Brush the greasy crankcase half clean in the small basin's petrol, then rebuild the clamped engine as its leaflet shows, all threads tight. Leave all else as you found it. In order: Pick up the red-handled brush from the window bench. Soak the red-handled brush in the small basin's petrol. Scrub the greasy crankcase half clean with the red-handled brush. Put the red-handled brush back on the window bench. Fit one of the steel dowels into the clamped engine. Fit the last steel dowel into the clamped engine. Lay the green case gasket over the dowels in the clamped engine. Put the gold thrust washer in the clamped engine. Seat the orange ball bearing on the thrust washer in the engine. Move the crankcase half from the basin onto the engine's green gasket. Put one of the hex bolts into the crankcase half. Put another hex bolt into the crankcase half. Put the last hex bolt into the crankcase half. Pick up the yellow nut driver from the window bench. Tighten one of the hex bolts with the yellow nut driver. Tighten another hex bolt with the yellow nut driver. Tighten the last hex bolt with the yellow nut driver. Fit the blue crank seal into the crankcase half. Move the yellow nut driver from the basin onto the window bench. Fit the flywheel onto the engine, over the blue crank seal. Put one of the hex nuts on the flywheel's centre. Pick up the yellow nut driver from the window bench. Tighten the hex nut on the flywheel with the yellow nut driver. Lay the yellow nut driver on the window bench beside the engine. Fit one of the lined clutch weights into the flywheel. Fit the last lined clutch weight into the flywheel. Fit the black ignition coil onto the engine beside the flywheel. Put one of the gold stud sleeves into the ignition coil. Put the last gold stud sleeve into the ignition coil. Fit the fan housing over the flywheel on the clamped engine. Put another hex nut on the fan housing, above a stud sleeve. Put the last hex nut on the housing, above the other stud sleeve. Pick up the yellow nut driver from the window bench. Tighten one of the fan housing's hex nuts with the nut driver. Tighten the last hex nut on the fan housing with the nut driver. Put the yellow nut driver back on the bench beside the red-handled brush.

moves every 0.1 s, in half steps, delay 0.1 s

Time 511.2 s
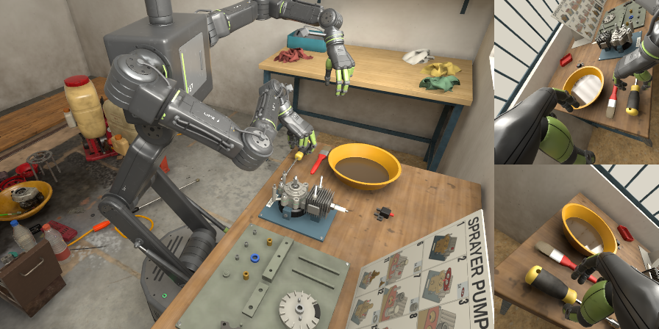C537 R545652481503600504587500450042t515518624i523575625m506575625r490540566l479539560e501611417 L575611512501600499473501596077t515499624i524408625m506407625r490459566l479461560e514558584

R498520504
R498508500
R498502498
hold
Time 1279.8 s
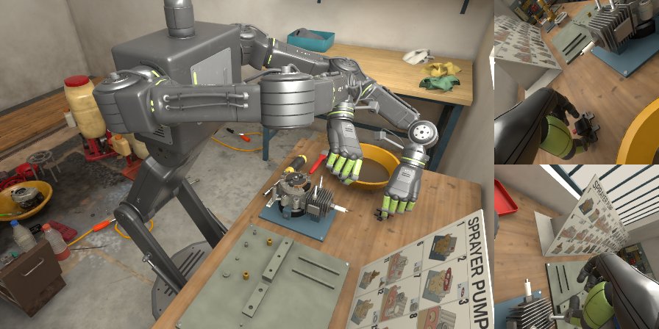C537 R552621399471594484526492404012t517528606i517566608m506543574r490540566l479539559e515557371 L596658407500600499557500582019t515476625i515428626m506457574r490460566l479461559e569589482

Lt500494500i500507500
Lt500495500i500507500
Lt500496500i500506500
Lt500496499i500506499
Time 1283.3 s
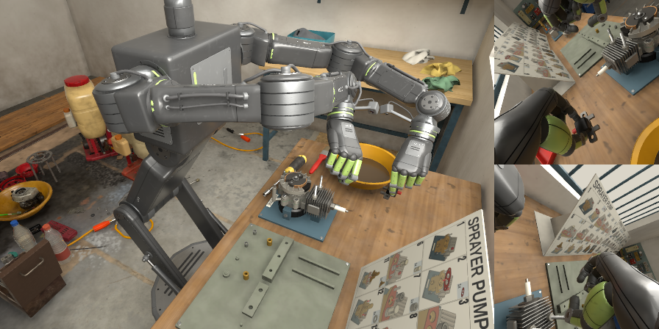C537 R552621399471594485526492404012t517528606i517566608m506543574r490540566l479539559e514557372 L596638407500600499557500582008t515469624i515436626m506455563r490457556l478459551e570578488

B452506498
B448506498
B451506498
B460505498
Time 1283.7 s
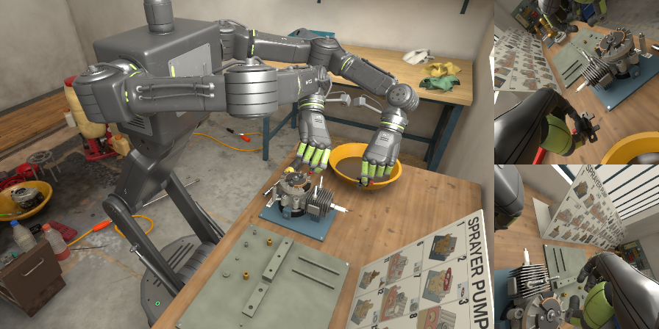C537 R534620411471595484525492404012t517528606i517566608m506543574r490540566l479539559e498556384 L578636419501600499558500582008t515469624i515436626m506455563r490457556l478459551e555578500

B474504498
B489502499
hold
hold
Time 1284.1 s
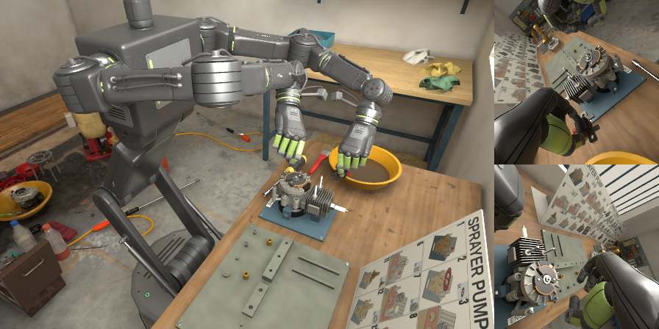C537 R524620418471595485525492403012t517528606i517566608m506543574r490540566l479539559e487557391 L568637426501600499558501581008t515469624i515436626m506455563r490457556l478459551e545579505

hold
hold
hold
hold
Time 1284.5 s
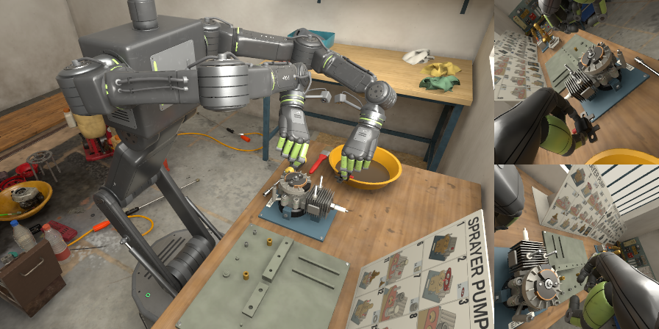C537 R525621417471594485525492403012t517528606i517566608m506543574r490540566l479539559e487557391 L569637425500600499558500581008t515469624i515436626m506455563r490457556l478459551e545578505

hold
hold
hold
L496496500
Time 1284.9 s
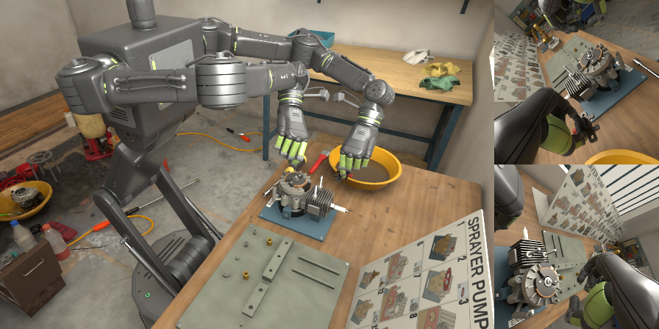C537 R525621418471594485525492403012t517528606i517566608m506543574r490540566l479539559e487557391 L569637425500600499558500581008t515469624i515436626m506455563r490457556l478459551e545578505

R496496502
Re500500504 Le500508498
Re498500504 Le500512498
R496500498e498504502 Le500510498
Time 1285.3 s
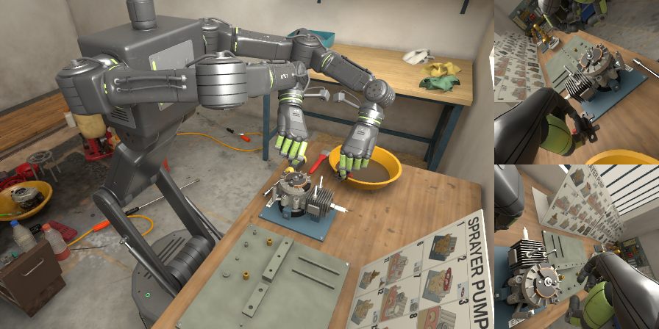C537 R525621418471595485525492403012t517528606i517566608m506543574r490540566l479539559e487557391 L569637425500600499558500581008t515469624i515436626m506455563r490457556l478459551e545579506

R496496498
hold
hold
hold
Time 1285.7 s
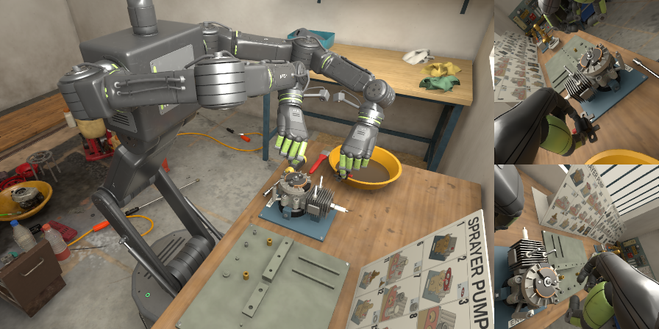C537 R525621418471595485525492403012t517528606i517566608m506543574r490540566l479539559e487557391 L569637425500600499558500581008t515469624i515436626m506455563r490457556l478459551e545580506

hold
R492496479502476496500e488504461 L487472491500498500500
R488494457505454492500e470498421 L474446479500494500500
R484490442509444491500e451462409 L454434461500492500500
R484490438511438491500e439450409 L437436447500492500500
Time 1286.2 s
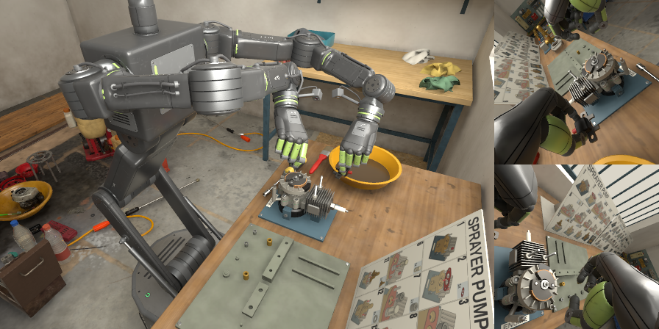C537 R524620413477596482541493409012t517528606i517566608m506543574r490540566l479539559e484556382 L567631423500600499556501583008t515469624i515436626m506455563r490457556l478459551e546577506

R484490440511436491500e426466402 L432442441500492500500
R484492442511436493500e414490397 L434456441500492500500
R484492440513438495500e400510395 L443484452500494500500
R486490440512438497500 L457506465500494500500
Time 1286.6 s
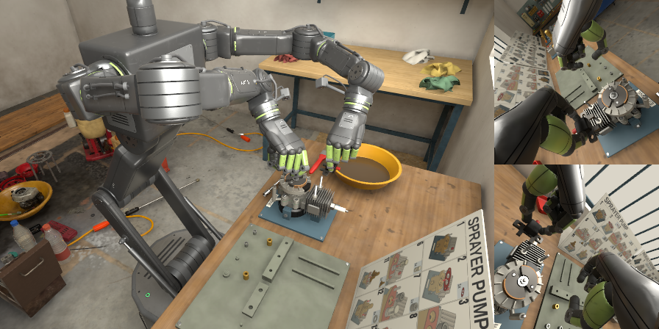C537 R522618400493598482579494439012t517528606i517566608m506543574r490540566l479539559e467549361 L553620411500600499551500586008t515469624i515436626m506455563r490457556l478459551e546570502

R486492440512436499500 L478510482
R486492440512436501500
R486494440514438501500 L498498502
R488494444514440501500
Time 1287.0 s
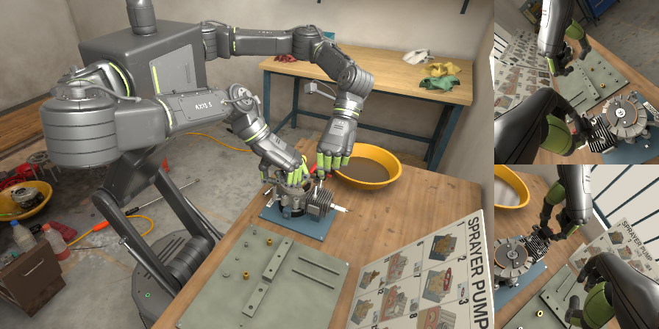C537 R520617388501599488597496476012t517528606i517566608m506543574r490540566l479539559e441553342 L547621406500600500549500587008t515469624i515436626m506455563r490457556l478459551e545570499

R491492449512444503500
R493490451510448503500
R493492455510448505500
R493492455508448505500
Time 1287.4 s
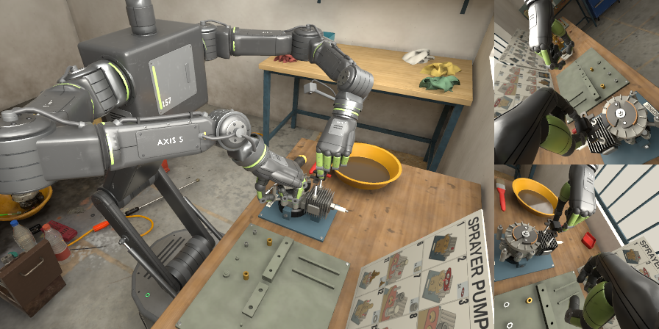C537 R518615374503600498597497525012t517528606i517566608m506543574r490540566l479539559e424557336 L547621406500600499549500587008t515469624i515436626m506455563r490457556l478459551e545570499

R494492465508456503500
R496496483504476502500
hold
hold
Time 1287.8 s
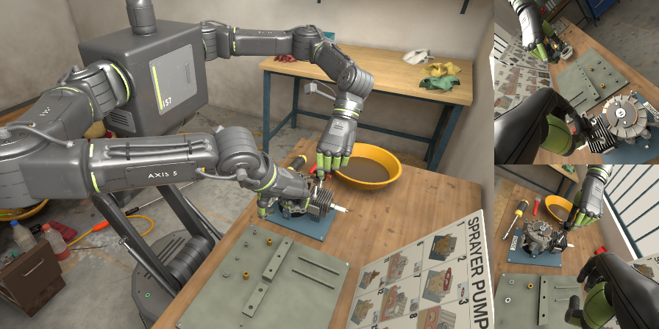C537 R517614366501600503586498551012t517528606i517566608m506543574r490540566l479539559e423561335 L547621406500600499549500587008t515469624i515436626m506455563r490457556l478459551e545570499

hold
hold
hold
R501498506 L500498504
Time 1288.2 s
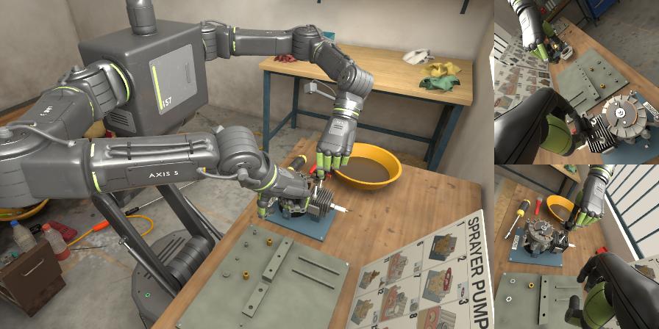C537 R517614366501600503586498552012t517528606i517566608m506543574r490540566l479539559e423561335 L547621406500600499549500587008t515469624i515436626m506455563r490457556l478459551e545570499

L499498506
hold
R500496504
hold
hold
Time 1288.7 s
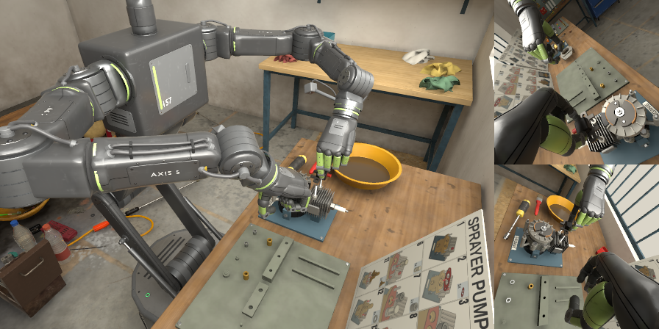C537 R517614367501600503586498552012t517528606i517566608m506543574r490540566l479539559e424561335 L547621406500600499549500587008t515469624i515436626m506455563r490457556l478459551e545570500

L500506498500500502500
L500512496500498504500
L498508498
hold
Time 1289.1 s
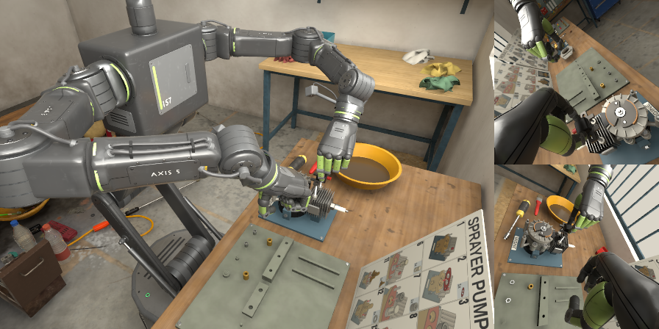C537 R517614367501600503586498552012t517528606i517566608m506543574r490540566l479539559e424561335 L548623405499600499548501588008t515469624i515436626m506455563r490457556l478459551e545572499

hold
hold
L500498504500500502500
hold
L500498502
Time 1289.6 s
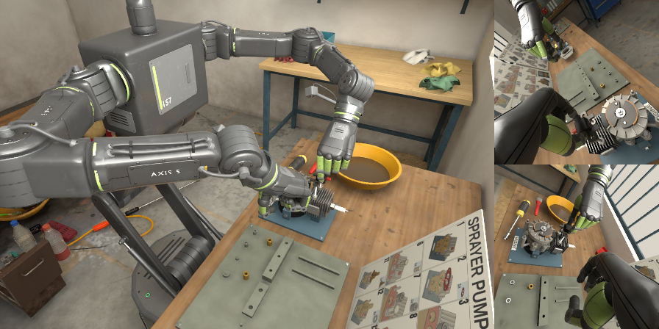C537 R517614367501600503586498552012t517528606i517566608m506543574r490540566l479539559e424561335 L547623405498600499548502588008t515469624i515436626m506455563r490457556l478459551e545572499

L500498502502502500500
hold
L498496502500500500500
hold
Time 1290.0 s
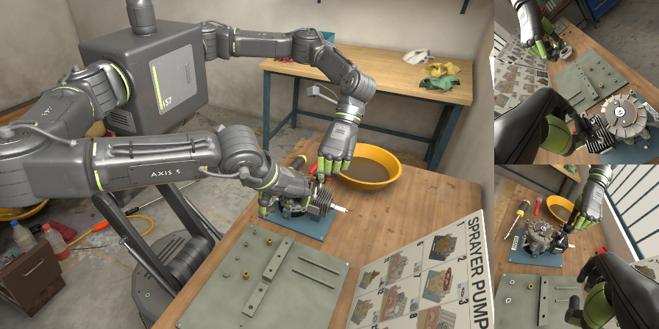C537 R517614367501600503586498552012t517528606i517566608m506543574r490540566l479539559e424561335 L548623405497600500549501587008t515469624i515436626m506455563r490457556l478459551e545572498

L500498504498498500500
hold
L500500502498500500500
hold
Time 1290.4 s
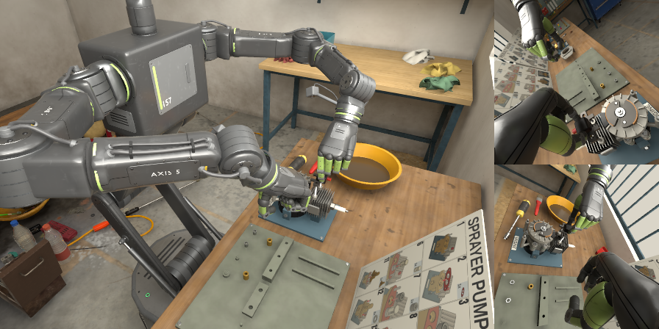C537 R517614367501600503586498552012t517528606i517566608m506543574r490540566l479539559e424561335 L548623405497600499548502588008t515469624i515436626m506455563r490457556l478459551e545572499

L498500502
L498500504
L498500504
hold
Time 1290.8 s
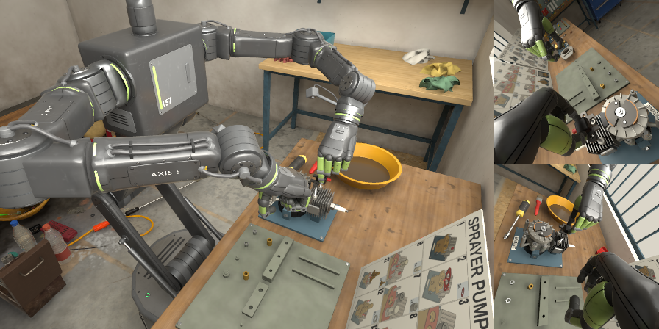C537 R517614367501600503586498552012t517528606i517566608m506543574r490540566l479539559e424561335 L548624405497600499548502588008t515469624i515436626m506455563r490457556l478459551e545573499

L498500502
hold
hold
L500498502
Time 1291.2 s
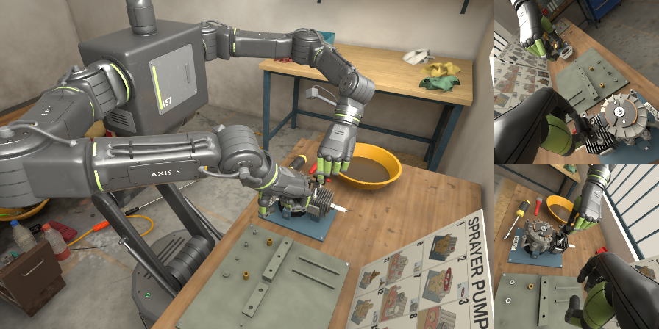C537 R517614367501600503586498552012t517528606i517566608m506543574r490540566l479539559e424561335 L547624405497600499548502588008t515469624i515436626m506455563r490457556l478459551e545573499

hold
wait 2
L498514504
L498530504
L500534502
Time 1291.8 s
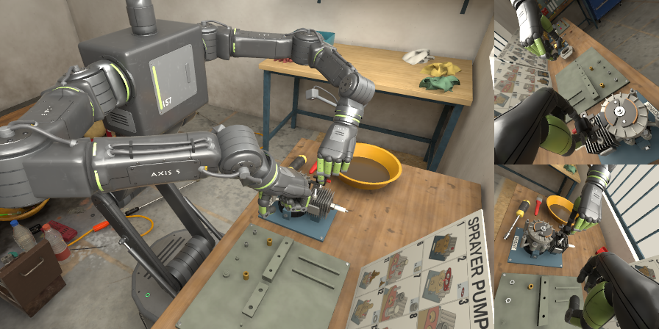C537 R517614367501600503586498552012t517528606i517566608m506543574r490540566l479539559e424561335 L547626405498600499548502588008t515469624i515436626m506455563r490457556l478459551e545574499

L500528502
L498516502
hold
hold
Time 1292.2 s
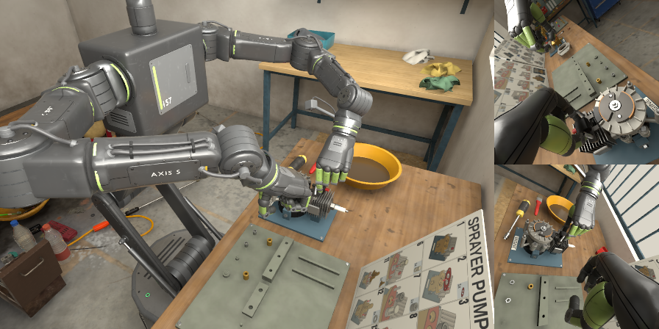C537 R517614367501600503586498552012t517528606i517566608m506543574r490540566l479539559e424561335 L548632405497600499548502588008t515469624i515436626m506455563r490457556l478459551e545578498

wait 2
Lt502484495i503517494
Lt501495499i501506499
Lt500501500i500499500
Lt500503500i500497500
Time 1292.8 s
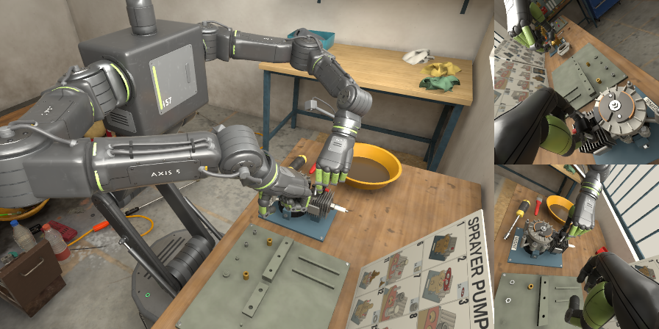C537 R517614367501600503586498552012t517528606i517566608m506543574r490540566l479539559e424561335 L548632405498600499548502588009t515470624i515436626m506455563r490457556l478459551e545578498

Lt500504500i500495500
L500498504t500506500i500494500m500500502r500502504l500500503
Li500497500m500502507r500501504l500501503
Lm500501509r500502507l500502506
